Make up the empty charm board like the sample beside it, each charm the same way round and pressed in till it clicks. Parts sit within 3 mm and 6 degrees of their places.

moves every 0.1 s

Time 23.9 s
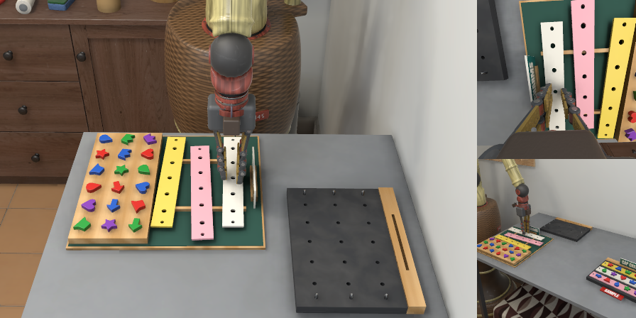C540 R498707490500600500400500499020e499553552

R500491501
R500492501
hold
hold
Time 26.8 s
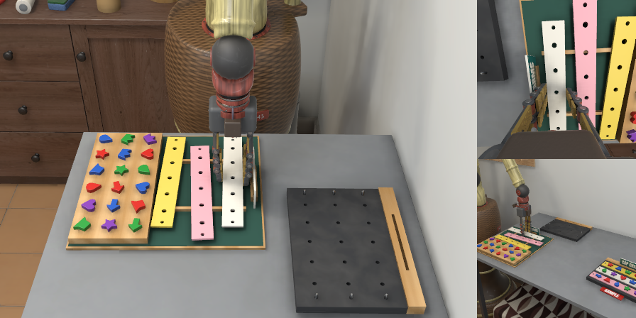C540 R499707490500600500400500499042e499554551

hold
R500497501
R500495501
R500488501
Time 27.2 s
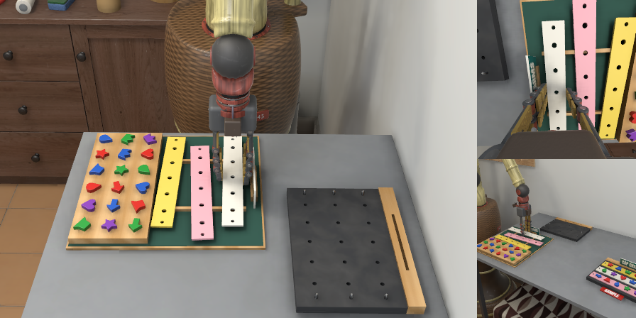C540 R499707490500600500400500499042e499553551

R500479501
R504469498
R510461493
R520466483
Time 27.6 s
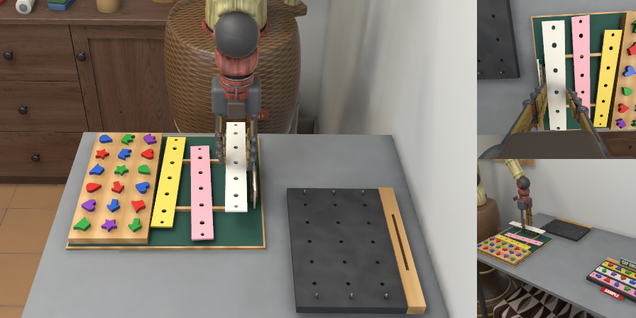C540 R502693488500600499400500499042e500548558

R532481472
R541496464
R544501461500501500500
R543499462
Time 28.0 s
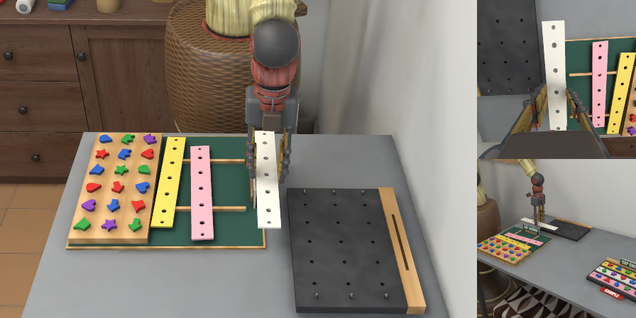C540 R518692472499600501400499500042e507552550

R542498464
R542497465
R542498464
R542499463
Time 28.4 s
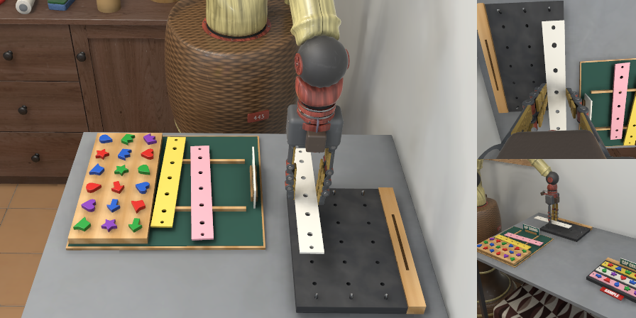C540 R536691457499600501400499500042e516559541

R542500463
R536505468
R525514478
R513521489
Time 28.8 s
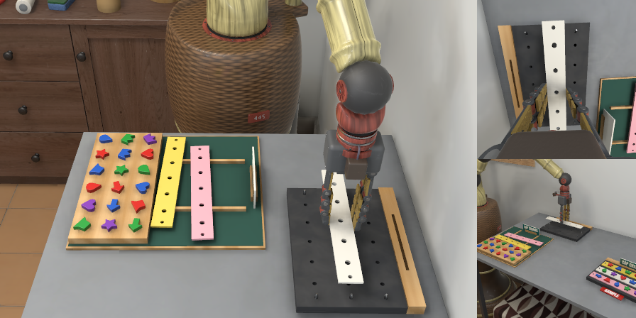C540 R550696445499600501400499500042e524570531

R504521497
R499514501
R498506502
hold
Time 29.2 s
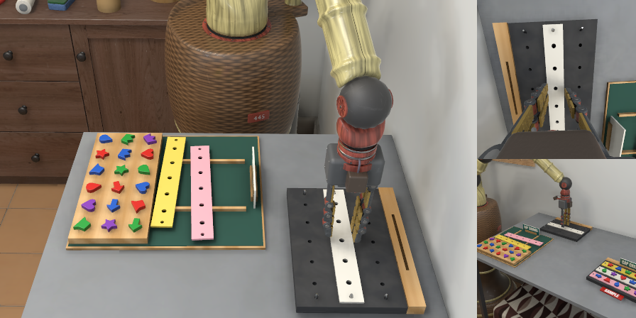C540 R551701445500600500400500500038e525574529

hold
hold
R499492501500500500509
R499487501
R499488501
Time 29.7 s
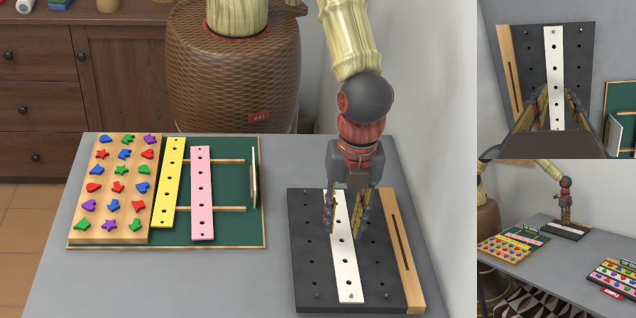C540 R551698445500600500400500500038e525573530

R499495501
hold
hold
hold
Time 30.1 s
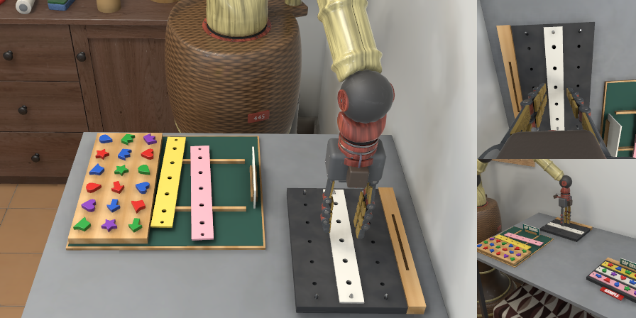C540 R551698445500600500400500500047e525573530

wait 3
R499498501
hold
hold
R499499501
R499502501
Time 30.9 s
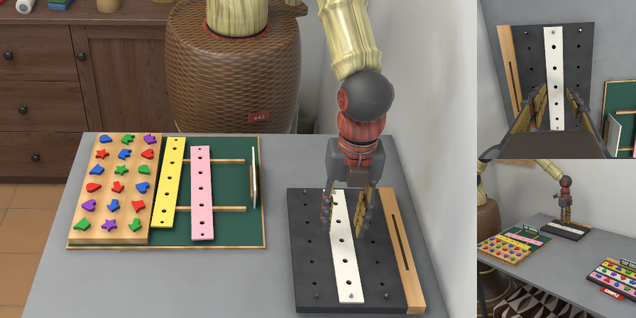C540 R551698445500600500400500500047e524572530

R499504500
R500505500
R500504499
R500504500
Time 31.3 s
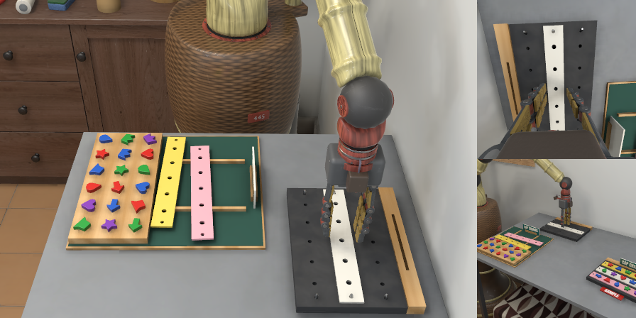C540 R551700444500600500400500500047e525574529

R499503500
R499503501500501500500
R499503501
R500503501
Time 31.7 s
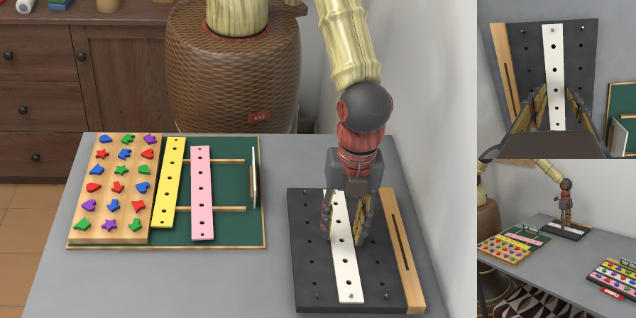C540 R551703444500600500400500501047e525575528

hold
R499499501
hold
hold
hold
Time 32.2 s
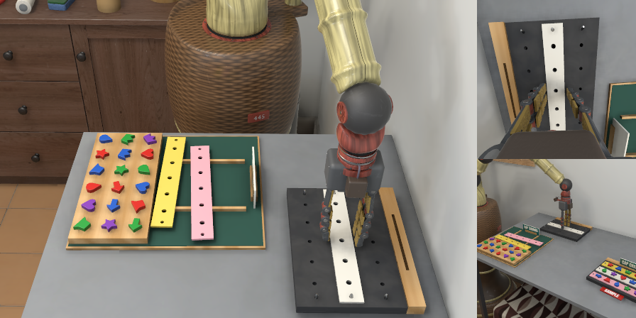C540 R551703444500600500400500501047e525576528

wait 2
R499497501
R499494501
R498485502
R495476503
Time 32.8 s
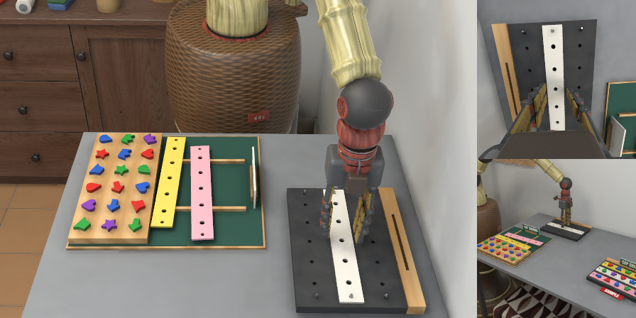C540 R551701444500600500400500501047e525574529

R481474511500499499500
R464478520500498499500
R453487526
R450493527500499500500
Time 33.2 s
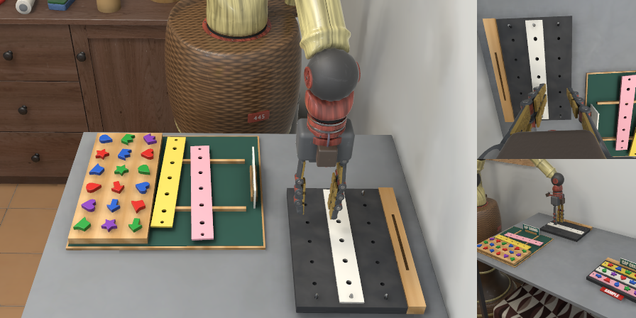C540 R536692452501600499400501499047e517564536

R449499528501499501500
R450499527501498501500
R450499528
R450498528500499500500
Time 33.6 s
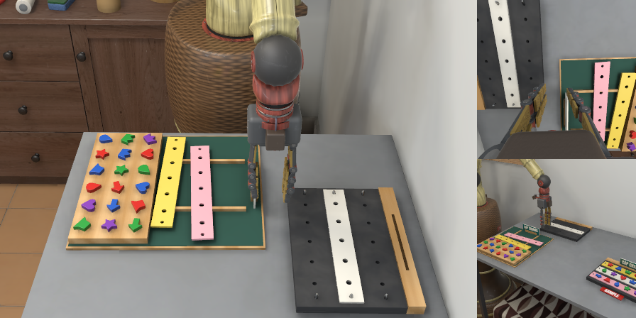C540 R517693462501600500400501497047e507557543

R450498529500499500500
R450498529500498501500
R451499529
R452499527501499501500
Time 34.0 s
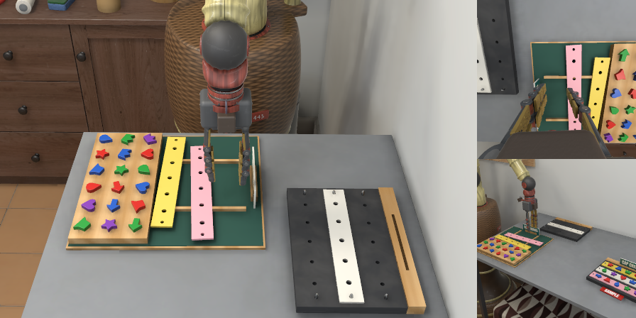C540 R494693475501600499400501495047e498552550

R459507523501499501500
R468516519500498501500
R482521512
R493518505
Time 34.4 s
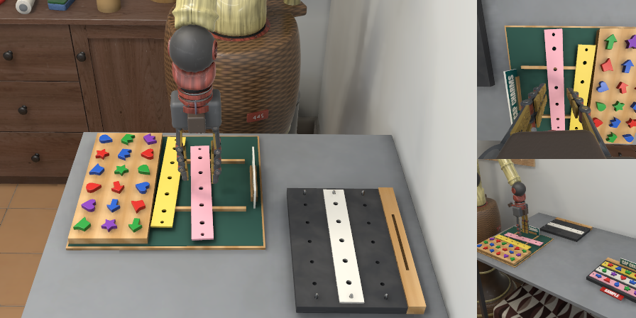C540 R482699481501600499400501493047e491553551

R499511502
hold
hold
R501497502500500500500
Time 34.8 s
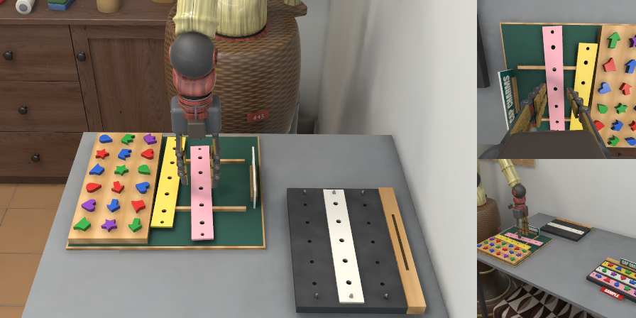C540 R482702481500600500400500493047e491554550

R501499501
R501505501
R501511501
R501512501
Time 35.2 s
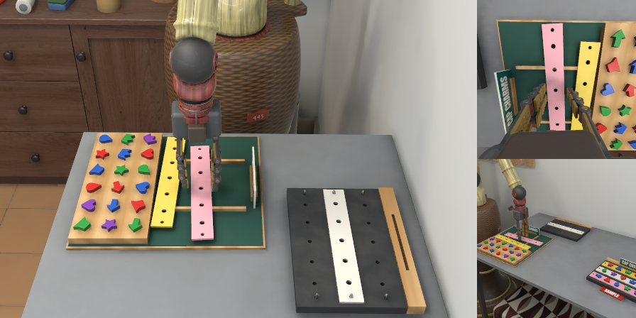C540 R482705481500600500400500493047e491556548

R501510501
R501505502
hold
hold
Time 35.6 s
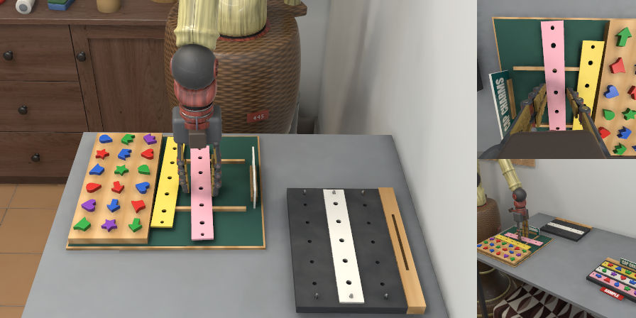C540 R482707481500600500400500493047e490557547

hold
hold
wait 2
R502498501
hold
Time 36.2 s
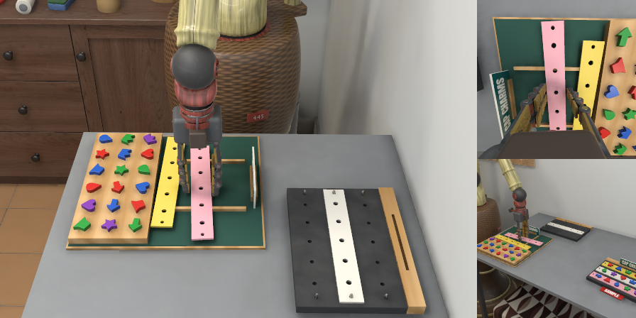C540 R483707481500600500400500493047e491557547

hold
R500499501
hold
R500498501500500500491
hold
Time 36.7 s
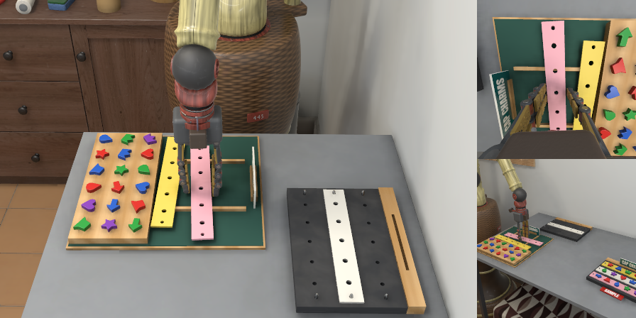C540 R482707481500600500400500493047e491557547

hold
hold
hold
hold
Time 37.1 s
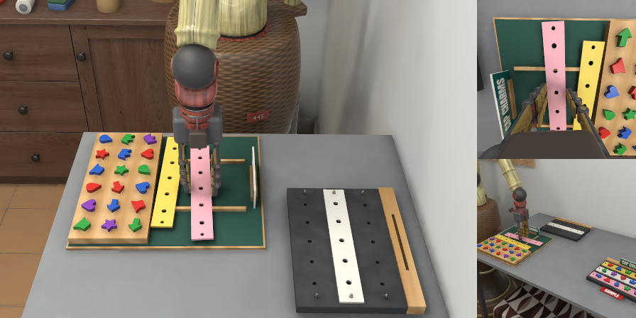C540 R482707481500600500400500493042e491557547

hold
hold
hold
R501496501
R501490501
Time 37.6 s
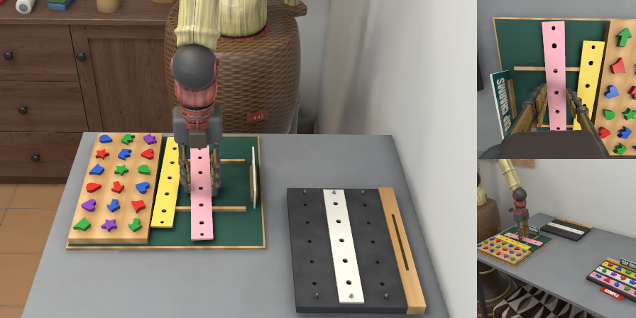C540 R482707481500600500400500493042e491557547

R502479501
R508470496500501500500
R520465487
R533470478500501500500
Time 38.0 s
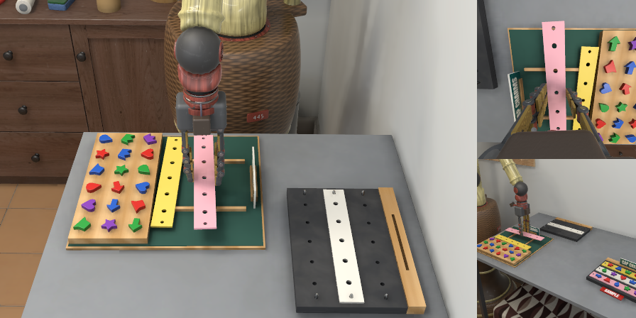C540 R485699480500600500400500494042e493553551

R542484472500502500500
R546496468
R547499467500501500500
R547498468499501500500
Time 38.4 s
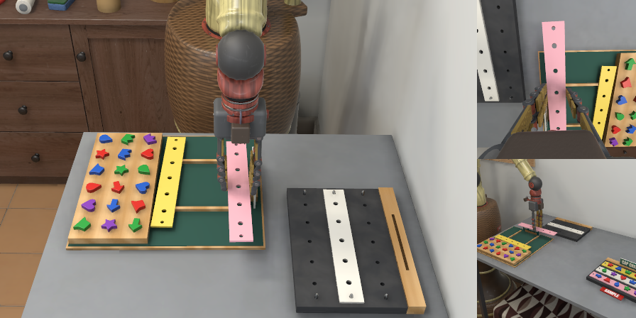C540 R502693467500600501400500496042e502556545

R547498469499502499500
R547498469
R547498468499501499500
R543503471499501500500
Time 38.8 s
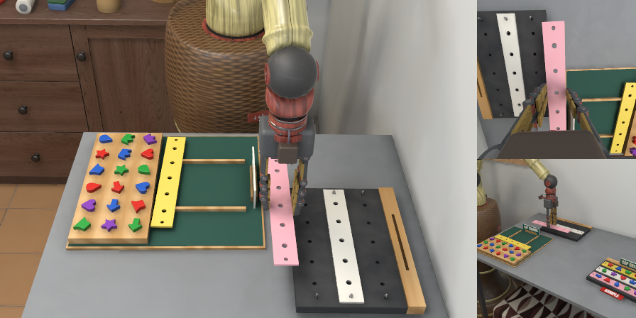C540 R524693452500600501400500499042e511563536

R536510476499502500500
R525517484
R512519492499501499500
R503515498
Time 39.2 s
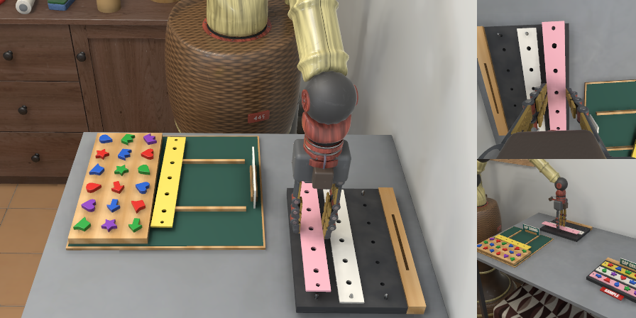C540 R536699444499600501400499501042e518572529

R498507501
hold
hold
R500498501
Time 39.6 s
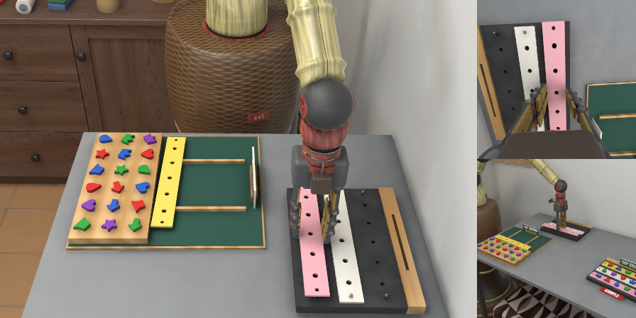C540 R536702444500600500400500501042e517573529

R500499501
R500501501500500499500
R499504501
R499505501500500499500
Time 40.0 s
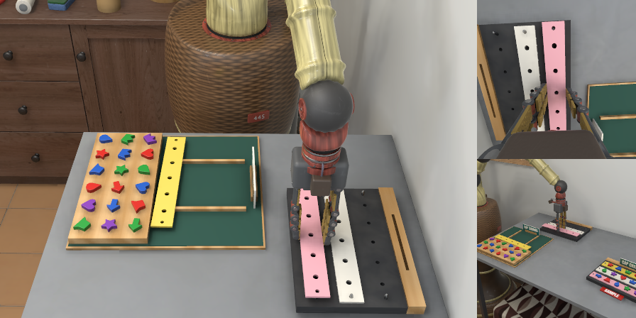C540 R536703444501600500400501501042e517573528

R499504501
R500504501
R500504501
R500503501
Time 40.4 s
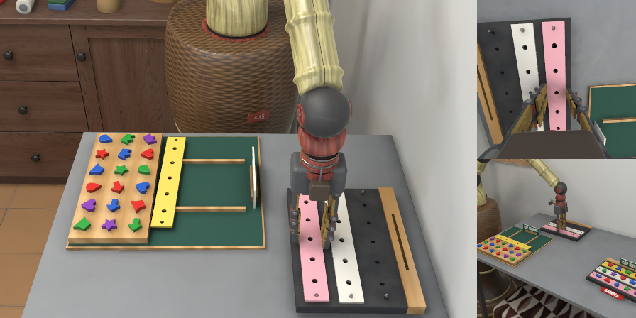C540 R536705444501600500400501501042e517575527

hold
hold
R499499502500500499510
R499499502500500499504
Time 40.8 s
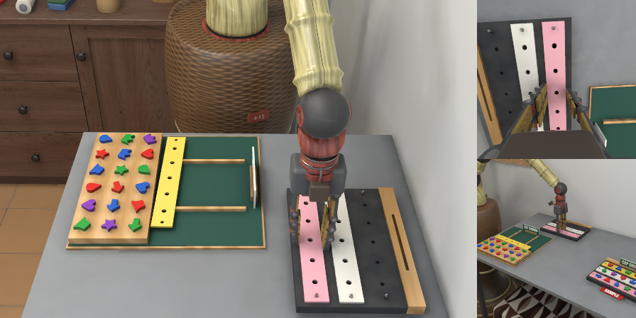C540 R536706444502600500400502501042e517575527

R499499502500500500500
R500499501
hold
hold
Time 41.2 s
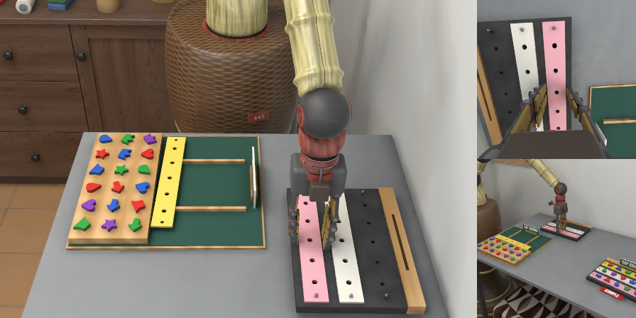C540 R536706444501600500400501501046e517575527

R499497501
R499493501
R499488501
R499482501
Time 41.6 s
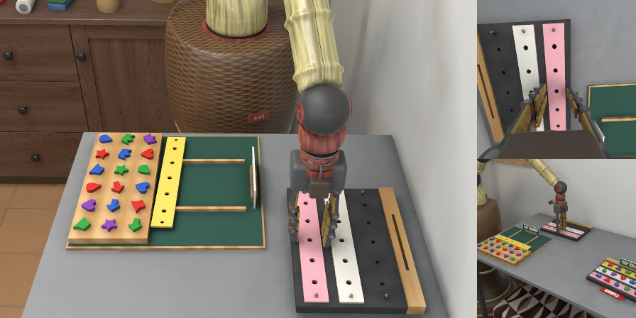C540 R536704444501600500400501501046e517574528

R495478504
R483472512
R470472520
R460480526
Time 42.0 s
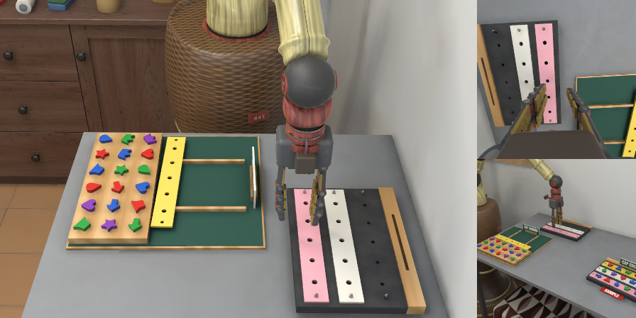C540 R527693449501600499400501501046e513565534

R455492530
R453499531501501501500
R454499530
R454499531
